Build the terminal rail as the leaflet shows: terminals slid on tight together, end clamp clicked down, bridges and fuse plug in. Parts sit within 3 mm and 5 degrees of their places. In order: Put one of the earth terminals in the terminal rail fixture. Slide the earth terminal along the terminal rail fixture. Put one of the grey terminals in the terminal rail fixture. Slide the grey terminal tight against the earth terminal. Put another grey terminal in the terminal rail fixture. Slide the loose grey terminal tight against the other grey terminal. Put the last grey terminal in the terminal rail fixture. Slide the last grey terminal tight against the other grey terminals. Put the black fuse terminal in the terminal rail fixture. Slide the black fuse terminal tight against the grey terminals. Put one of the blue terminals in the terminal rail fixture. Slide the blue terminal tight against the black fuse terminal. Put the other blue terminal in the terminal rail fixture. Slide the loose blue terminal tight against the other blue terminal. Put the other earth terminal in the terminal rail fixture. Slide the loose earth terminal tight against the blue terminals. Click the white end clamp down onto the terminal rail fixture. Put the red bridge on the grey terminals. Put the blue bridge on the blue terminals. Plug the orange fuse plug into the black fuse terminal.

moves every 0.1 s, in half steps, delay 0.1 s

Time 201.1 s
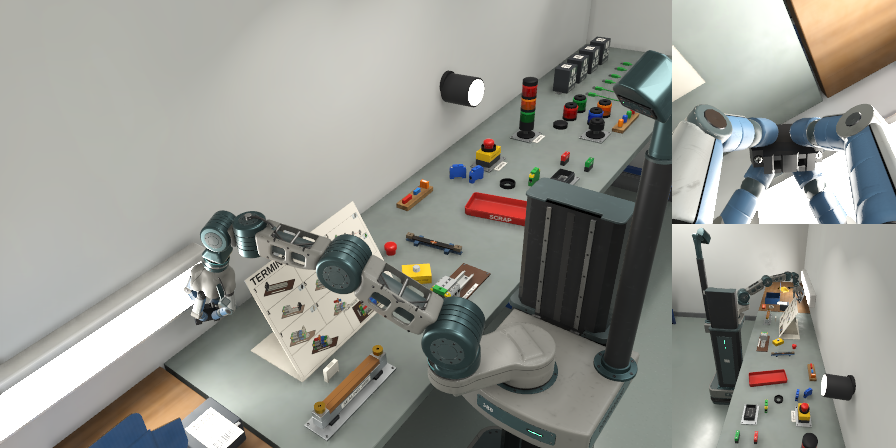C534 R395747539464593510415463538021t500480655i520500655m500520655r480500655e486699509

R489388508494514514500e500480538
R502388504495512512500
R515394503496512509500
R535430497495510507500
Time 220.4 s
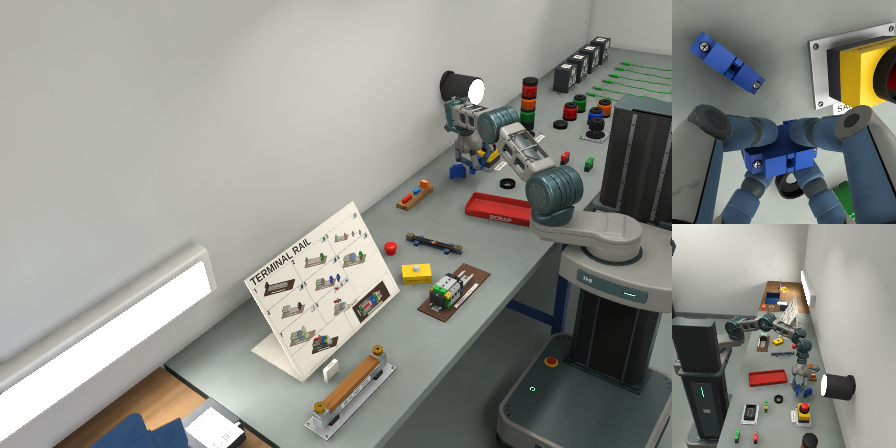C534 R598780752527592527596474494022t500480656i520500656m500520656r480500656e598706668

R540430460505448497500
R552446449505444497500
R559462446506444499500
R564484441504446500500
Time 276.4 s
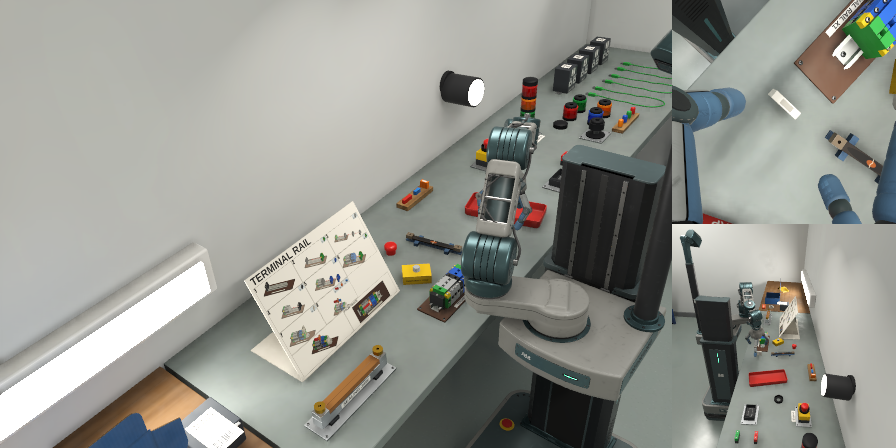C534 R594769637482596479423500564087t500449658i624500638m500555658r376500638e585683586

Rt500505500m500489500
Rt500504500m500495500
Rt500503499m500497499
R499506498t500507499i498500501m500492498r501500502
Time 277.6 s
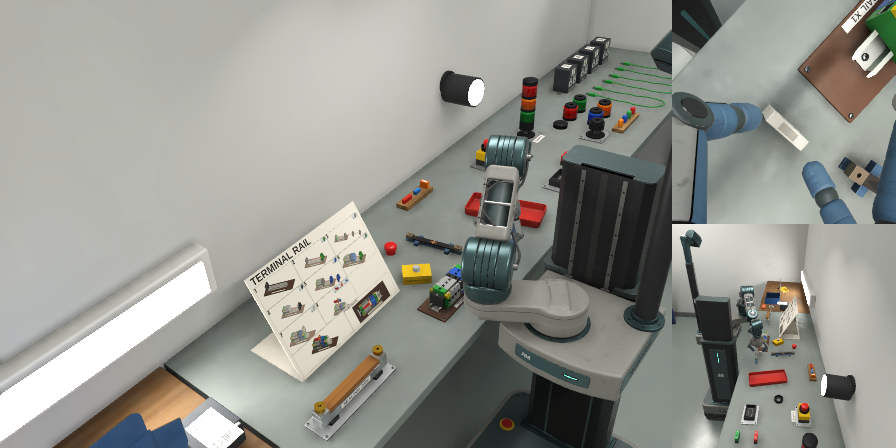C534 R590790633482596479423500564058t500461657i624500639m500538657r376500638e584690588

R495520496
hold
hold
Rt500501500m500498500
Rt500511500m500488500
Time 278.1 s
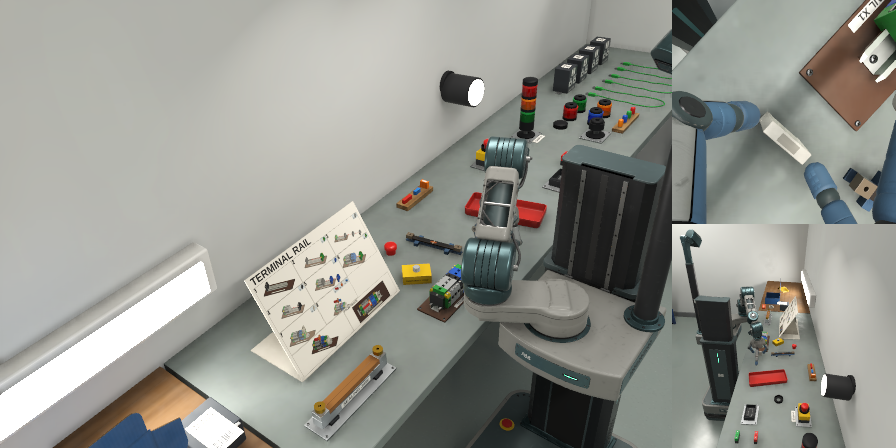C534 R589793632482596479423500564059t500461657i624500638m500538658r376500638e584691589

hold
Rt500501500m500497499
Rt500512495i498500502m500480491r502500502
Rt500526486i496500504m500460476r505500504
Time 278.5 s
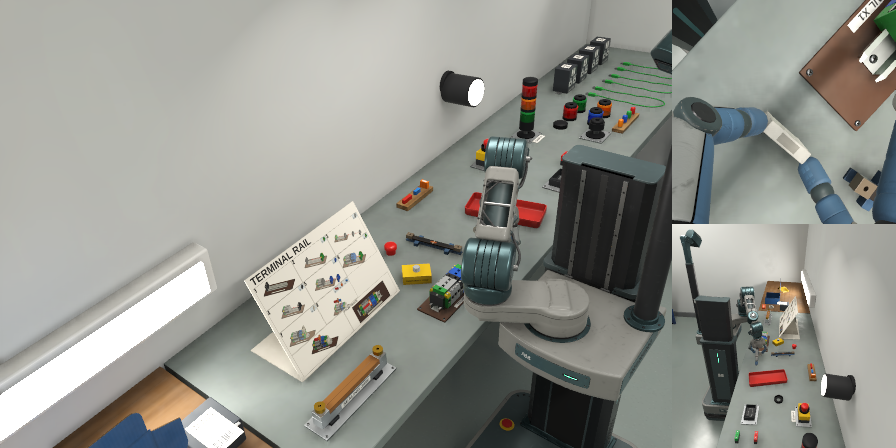C534 R589793632482596479423500564043t500468657i624500638m500530657r376500638e584691589

Rt500538476i493500506m500447459r507500506
Rt500540473i493500506m500445452r507500506
Ri493500506m500445451r507500505
Rt500539475i493500505m500444450r507500505
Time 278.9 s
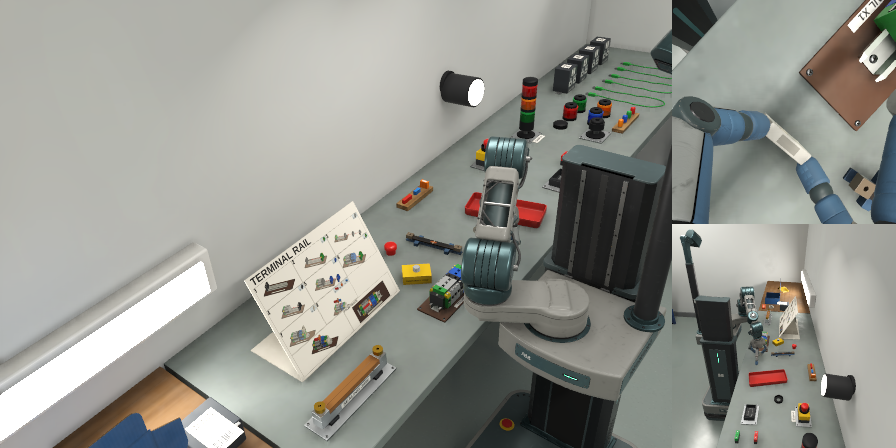C534 R589793632482596479423500564038t500471655i616500645m500529656r384500645e584691589

Ri494500504r507500505
Ri495500504r507500505
R500482500i493500504r507500505
R499456498i493500504r507500504
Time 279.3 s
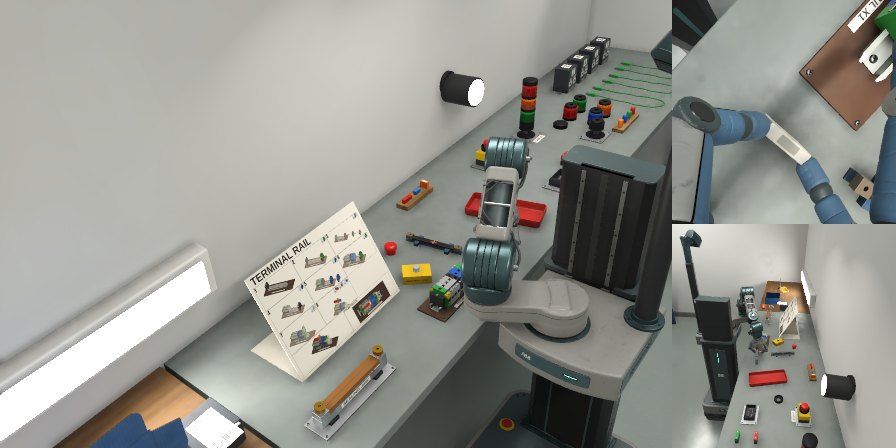C534 R589792632482596479423500564038t500471655i609500650m500529656r392500651e583690588

R486434487i496500502r504500502
R464424471499500503500i495500503
R442430456498500505500i495500503r503500501
R431444446497500506500r504500502
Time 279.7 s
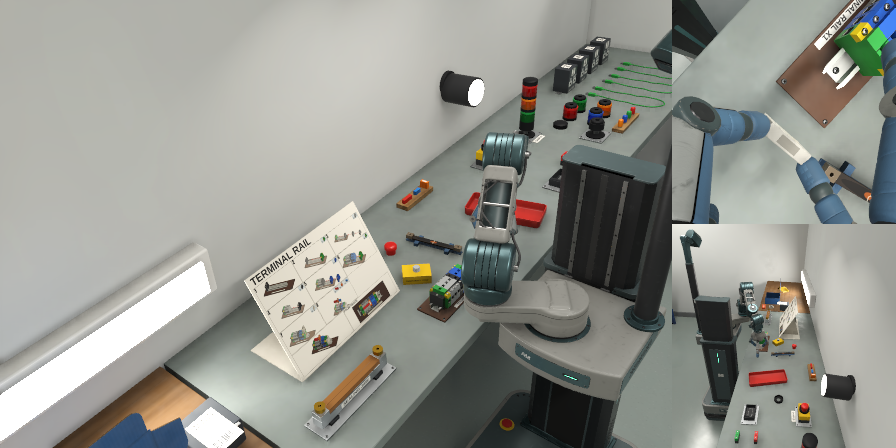C534 R582777627481596479423499564038t500471655i603500654m500529656r397500653e579682579

R431472442497500506500
R436504443497500506500t500538475i499500500r505500502
R450532452
R465550464
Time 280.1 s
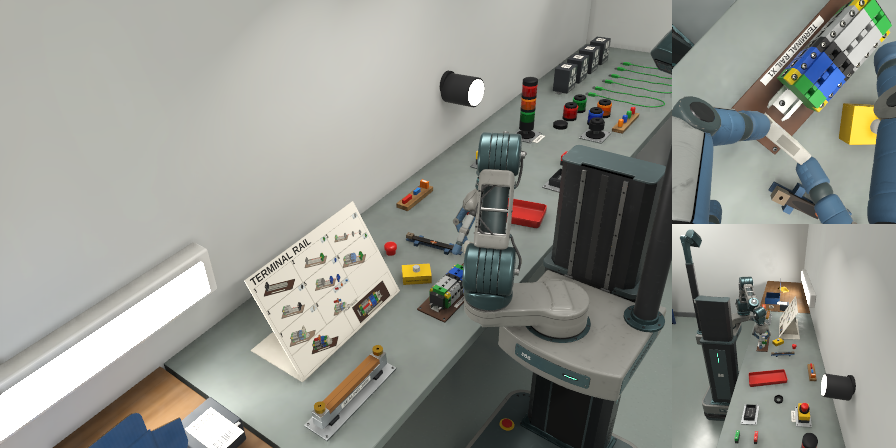C534 R569776615477595477423497564038t500471655i600500655m500528656r402500656e575678570

R478552476i498500501m500444449
R486546482
R492532489
R497514495
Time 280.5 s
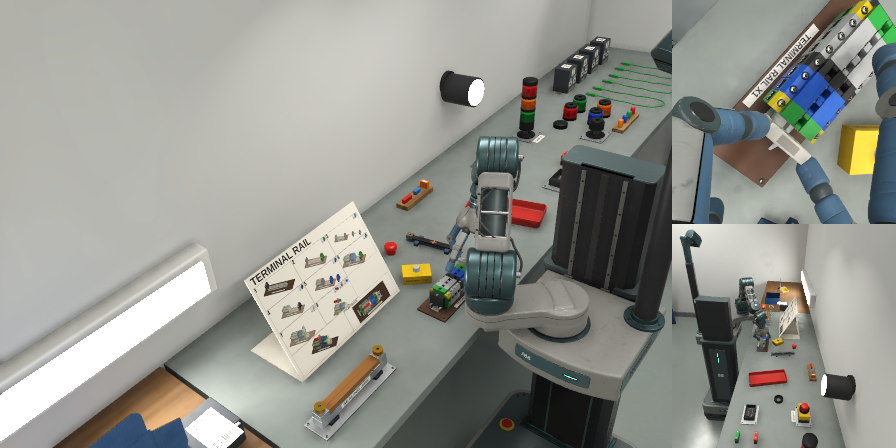C534 R565786611477595477423497564038t500471655i598500656m500528656r403500656e574680570

hold
hold
R499500498
R496504497
R496508497501500502500
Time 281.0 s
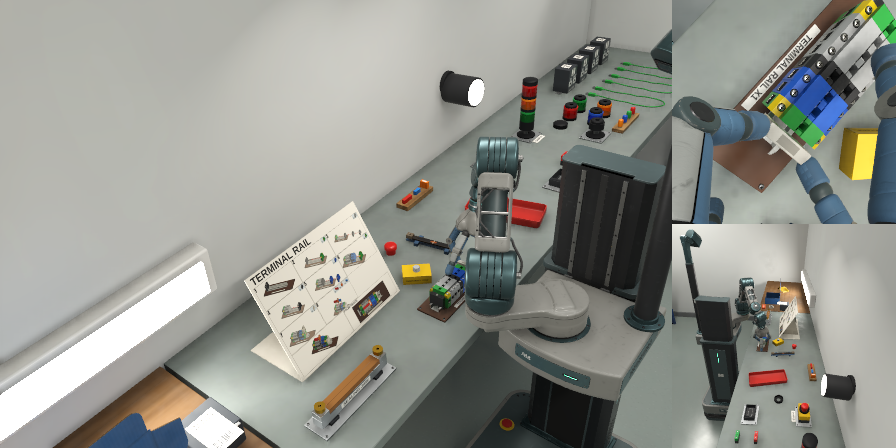C534 R565786611477595477423497564038t500471655i598500656m500528656r403500656e574681570

R496512497
R497514499
R500516500
R500516500
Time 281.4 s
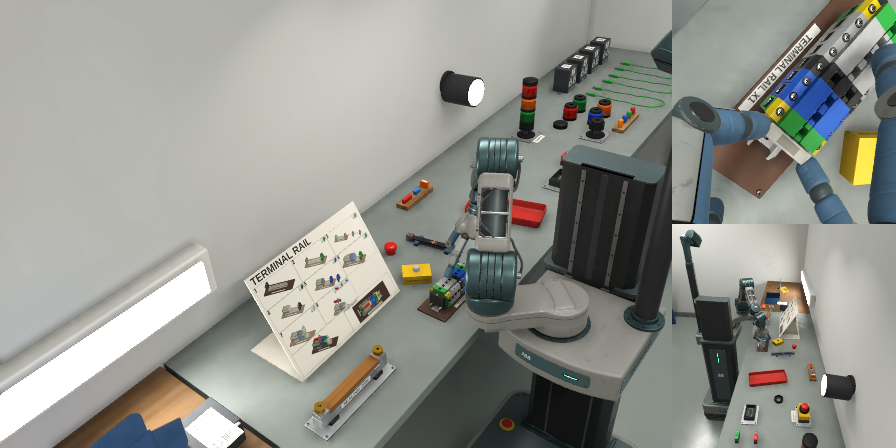C534 R565790611476594477424497564038t500471655i598500656m500528656r403500656e574682572

R498518501
R497524499
R497530499t500539475i499500500m500444451
R495534498
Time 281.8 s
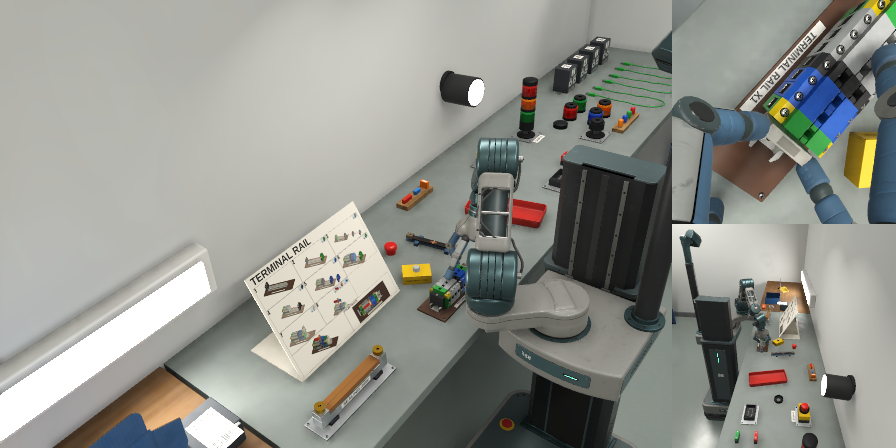C534 R565791611476594477423496564038t500472654i598500656m500529656r403500656e574682572

R497534499
hold
hold
R497516499
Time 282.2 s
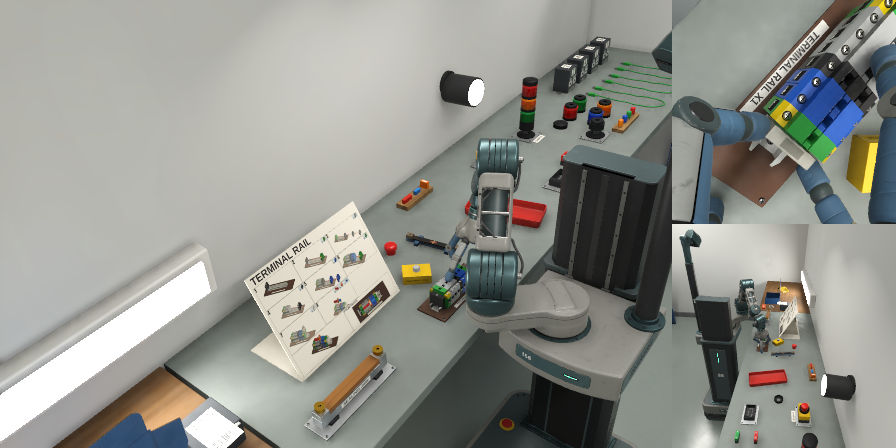C534 R565792611476594477423496564038t500472654i597500656m500529656r403500656e575683573

R497508499
R497500499
R500494500
R500494500
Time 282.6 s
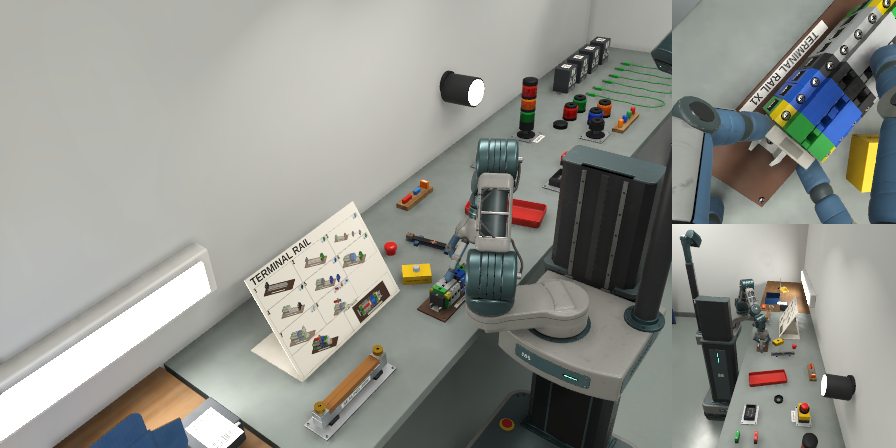C534 R565792611476595477424496564038t500472654i597500656m500529657r403500656e574682572

R500494500
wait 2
R500498500t500521490m500465480
R500500500t500501500m500501500
Rt500498500m500502500
Rt500496500m500504500
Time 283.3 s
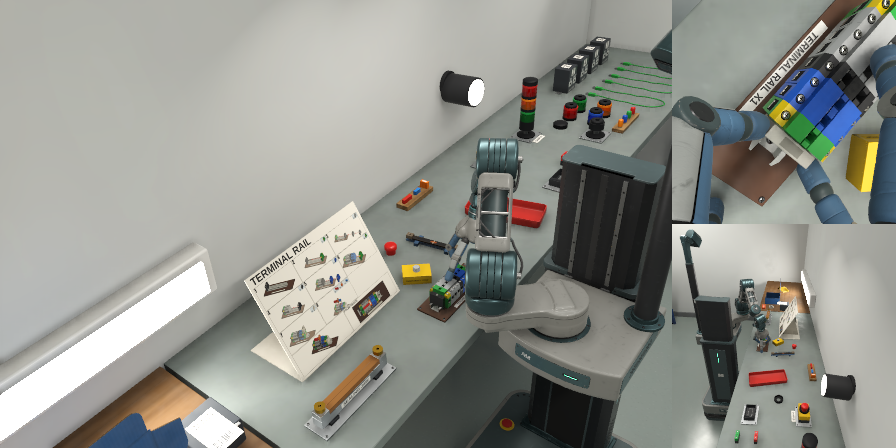C534 R565791611476595477423496564043t500470655i597500656m500532657r403500656e574682572

Rt500492501i508500496m500508500r492500496
Rt500489502i517500490m500509500r485500492
R500500500t500493502i518500489m500507500r480500488
Ri517500488m500503500r483500489
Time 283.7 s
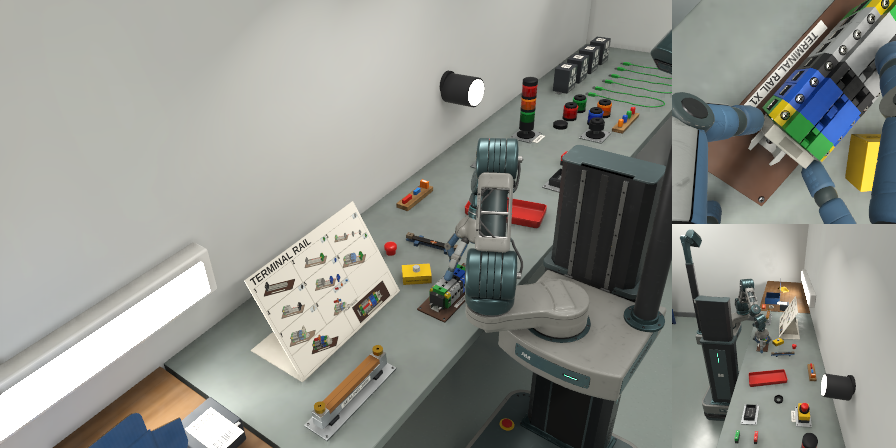C534 R565792611476595477423496564059t500461657i607500651m500539657r394500651e574682572

Ri512500491r488500491
Rr492500493
R500494500i505500496r494500495
R500472500i503500497
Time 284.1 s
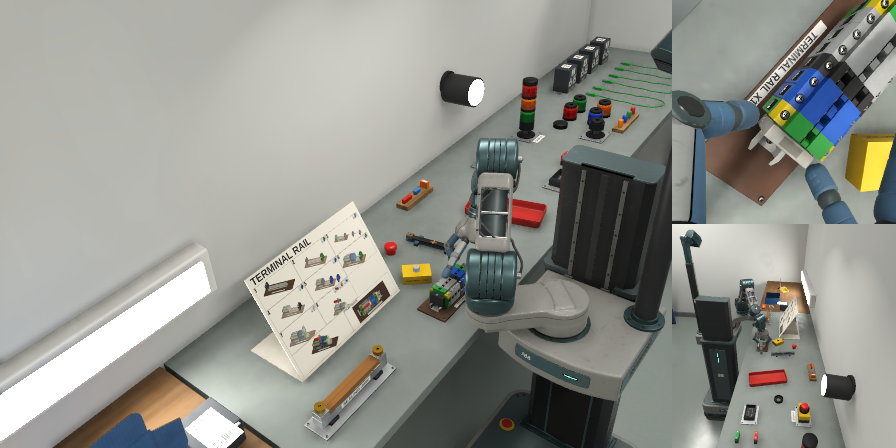C534 R565791611476595477424496564062t500460657i621500640m500540657r379500641e574682572

R499450503502502499500
R493440517505516497500
R488442533508530494500
R482456555509542491500
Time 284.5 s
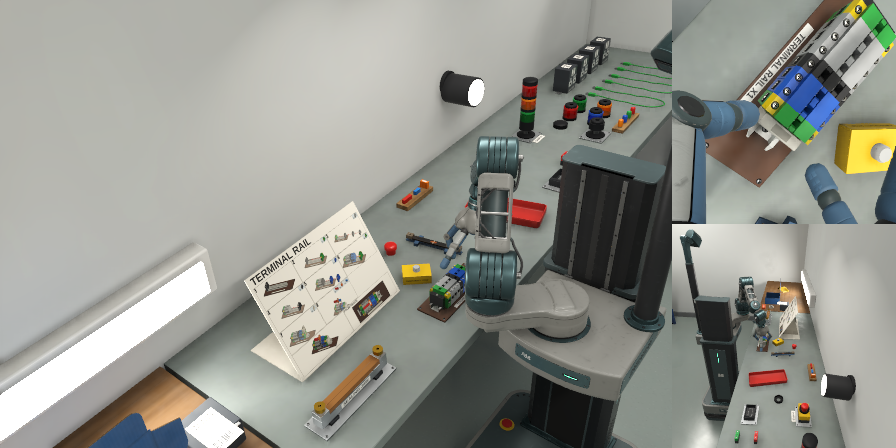C534 R564781613477596482429496570062t500460657i623500638m500540657r376500638e573677566

R479472570510548488500
R478480569510546488500
R482482555509540491500
R489488531506524494500
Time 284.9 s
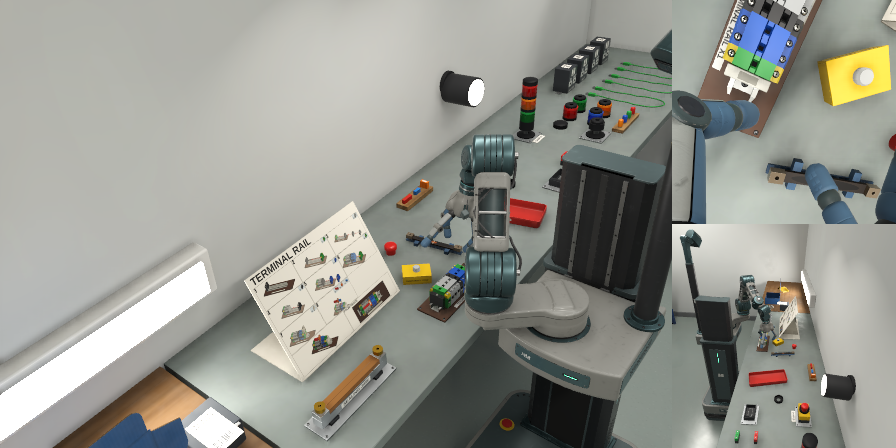C534 R560775627481598495455496589062t500460657i624500638m500540657r376500638e570677567

hold
hold
hold
hold
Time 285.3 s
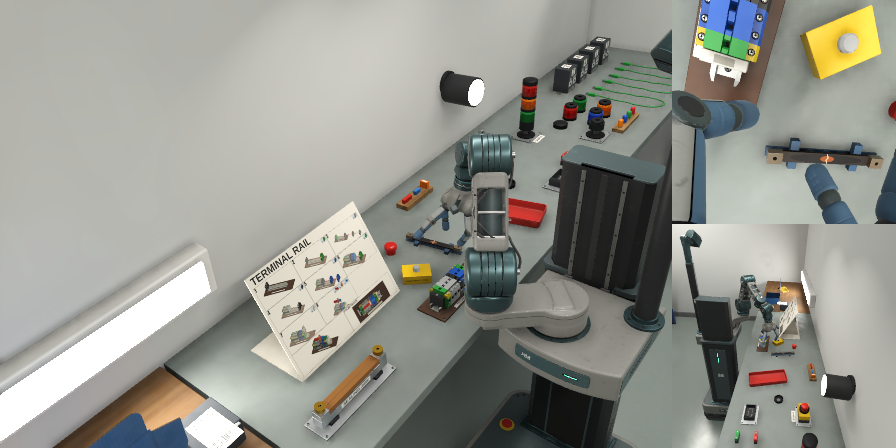C534 R559774630482598498461495592062t500460657i624500638m500540657r376500638e569677567

hold
Rt500497501i499500502m500503501r502500501
Rt500484504i492500507m500515504r508500507
Rt500466504i481500514m500534504r519500513
Rt500458500i474500516m500546500r526500516
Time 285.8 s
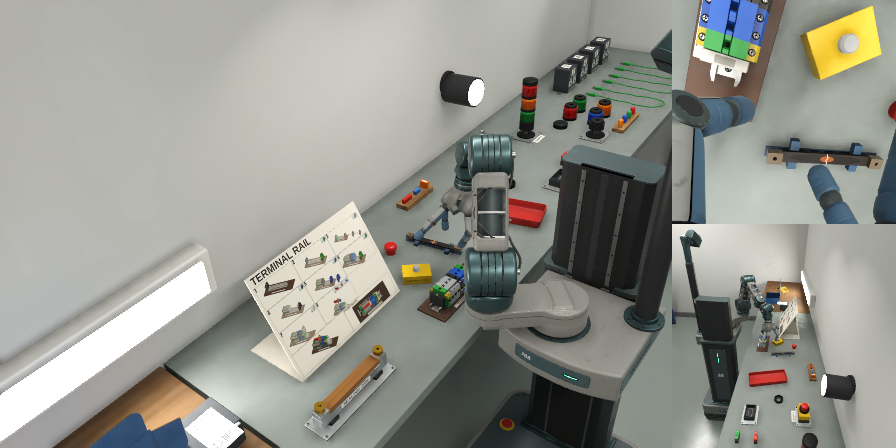C534 R559774630482598498461495592091t500444661i617500644m500554661r383500644e569677567

Rt500463496i477500513m500540496r524500513
Rr515500508
Rm500511497
hold
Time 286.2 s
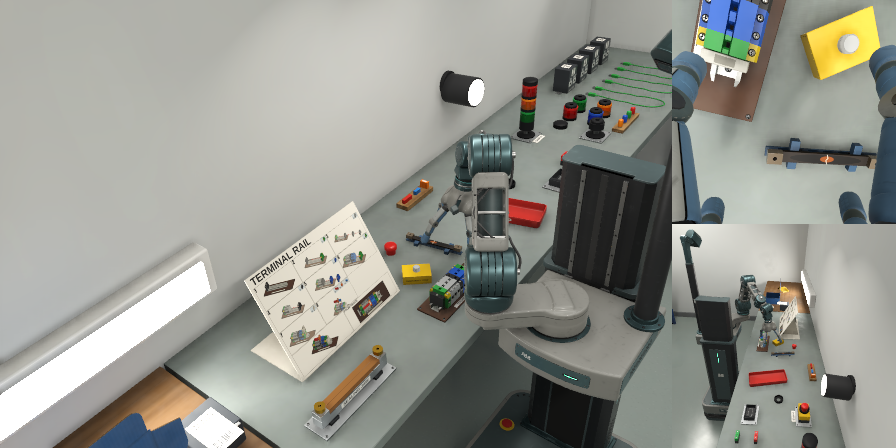C534 R559774630482598498461495592161t500407658i595500657m500592658r406500657e569677567

hold
R477484521505504502500t500512500i487500501m500488500r512500500
R455468542514510504500r512500500
R436458559521512509500t500511500i488500500m500489500r511500500
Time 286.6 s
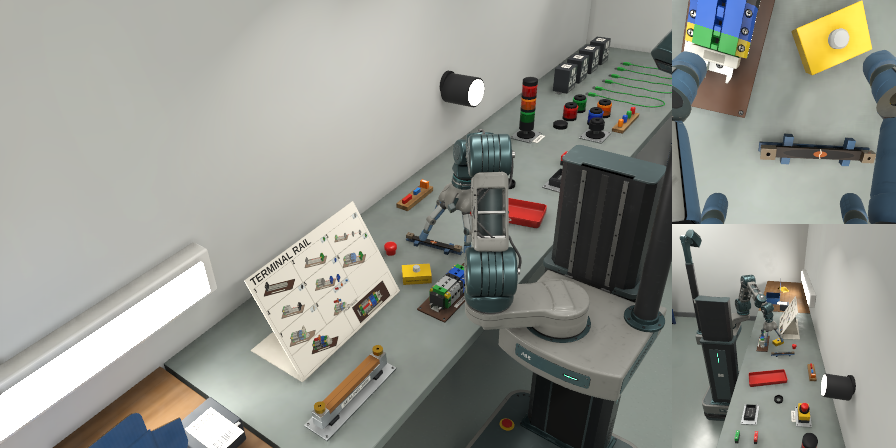C534 R552770636481598505466488593147t500418658i583500658m500583658r416500658e568677567

R428456565524514512500t500511499i490500499m500489499r510500499
R422462571522516511500t500511500i490500500m500489500r511500500
R419468573516514509500t500512500i489500500m500489500r511500500
R418476575511514508500t500512500i488500500m500488500r511500500
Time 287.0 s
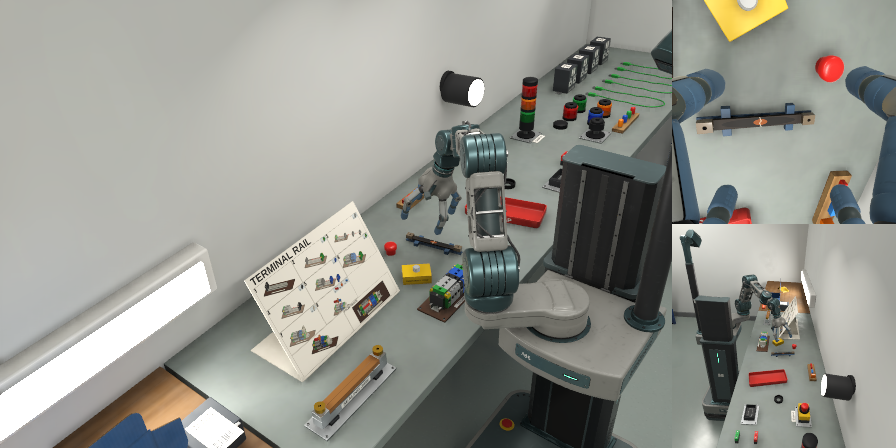C534 R538762649476595520476474593125t500429658i573500658m500573658r427500658e564678570

R417484578506516503500t500512500i489500500m500489500r511500500
R415494579497516499500t500512500i489500500m500489500r511500500
R415502579490514494500t500512500i489500500m500488500r511500500
R423510577484514488500t500512500i489500500m500488500r511500500
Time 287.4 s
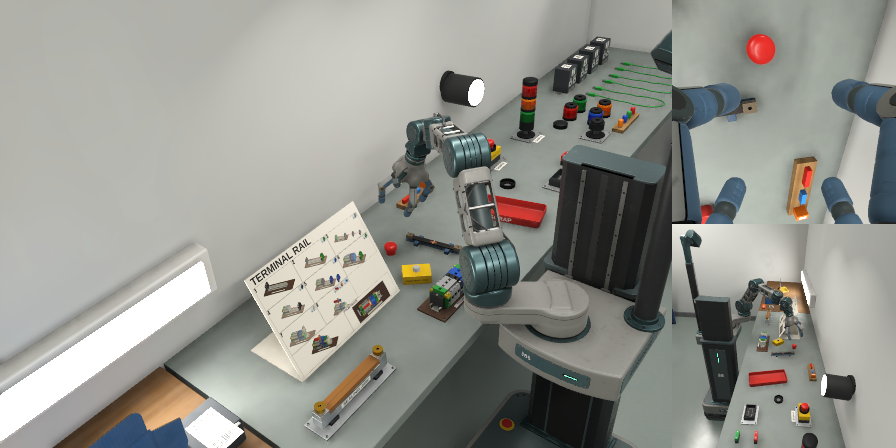C534 R520760666479596520486476596097t500444658i560500658m500560658r439500658e556685586

R427514568481512485500t500512500i488500500m500488500r512500500
R441516554484510486500t500512500i488500500m500488500r512500500
R461512537489506492500t500512500i488500500m500488500r512500500
R472508524493504495500t500505500i487500500m500487500r513500500
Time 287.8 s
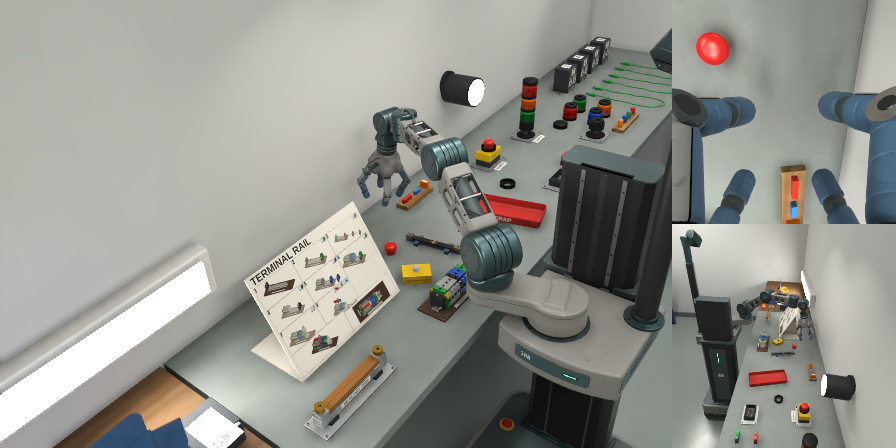C534 R508763677490599509492490599068t500459658i547500658m500546658r453500658e548700607

R476506522495504496500t500504500i493500500m500494500r507500500
R476510522495504496500i494500500m500494500r506500500
R486508512496502497500t500506498i492500497m500492497r508500497
Rt500501500i497500500m500498500r503500500
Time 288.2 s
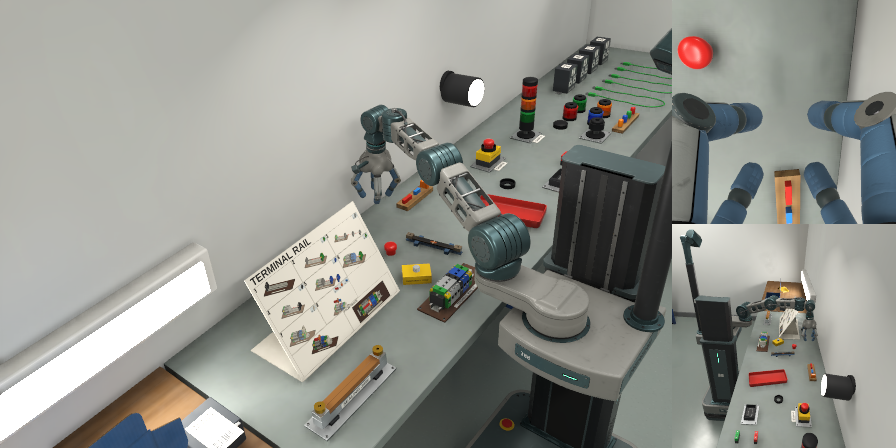C534 R505765682494600506495494600051t500465657i536500657m500535657r464500657e548709618

Ri499500500
Rm500502501r499500501
hold
B494500500
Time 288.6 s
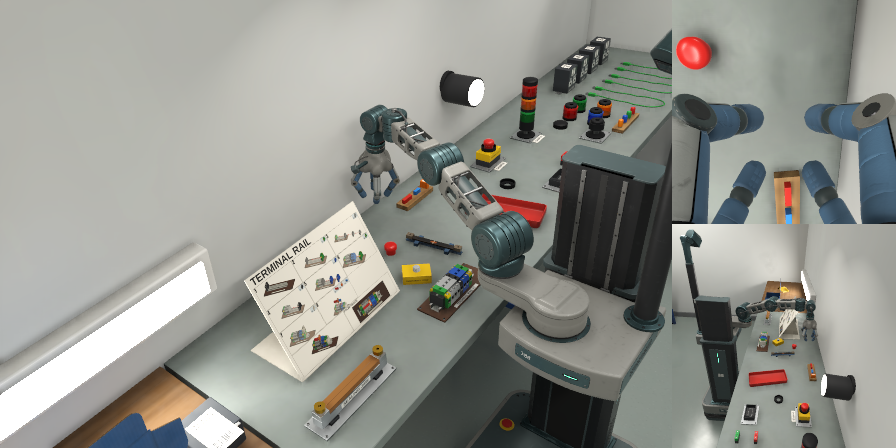C534 R504765681494600506494494600054t500464658i536500657m500536657r463500658e548709618

B482500501
B469500503
B457500504
B448500505
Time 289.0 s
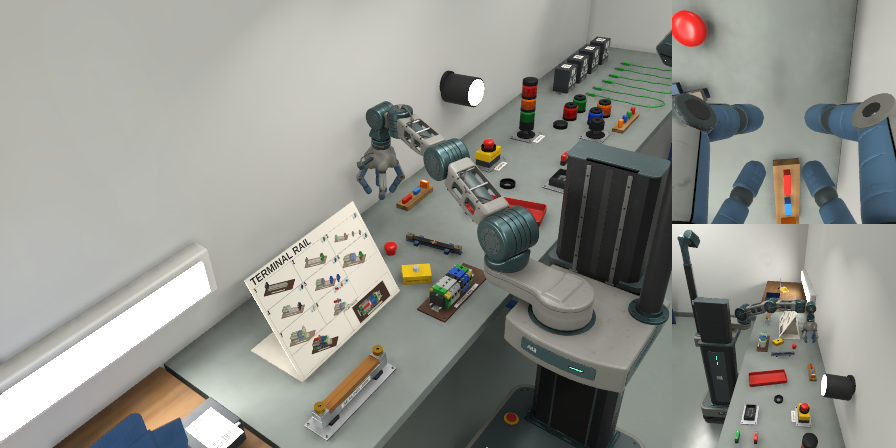C534 R513765692494600506494494600054t500464658i536500657m500536657r463500658e556709628

B443500506
B442500506
B445499506
B452500505
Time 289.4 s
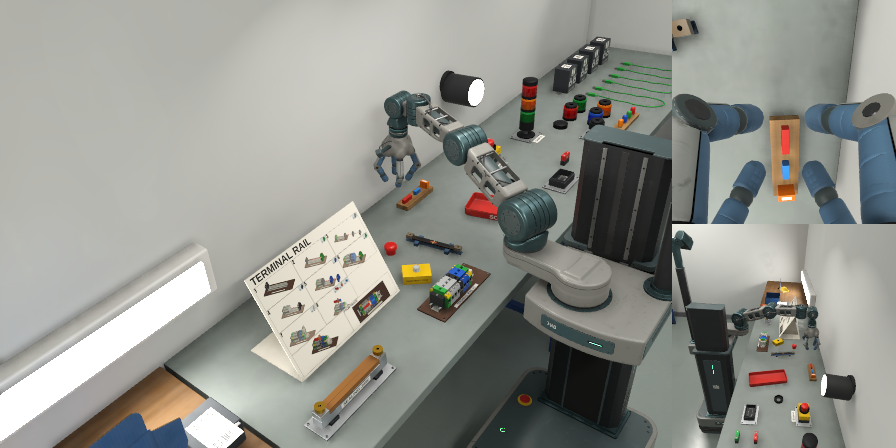C534 R527765709493600506491494599054t500464658i536500657m500536657r463500658e571708646

B462500502
B474500501
B488500502
hold
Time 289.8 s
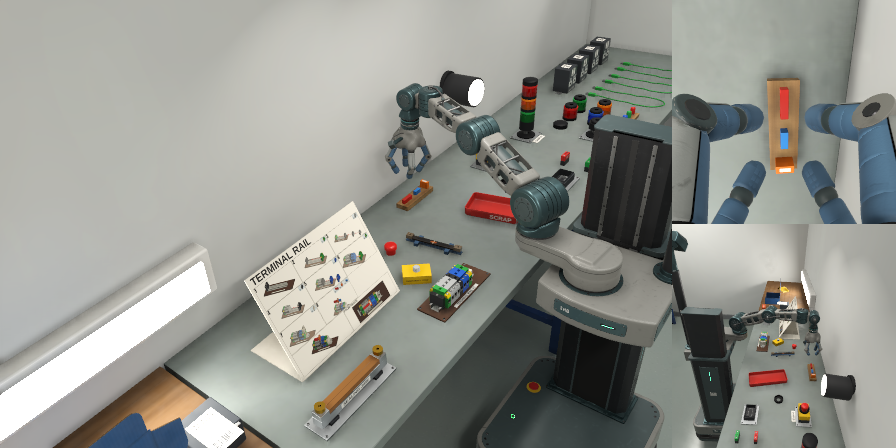C534 R533765716493600505491494599054t500464658i536500657m500536657r463500658e579708655

hold
hold
hold
hold
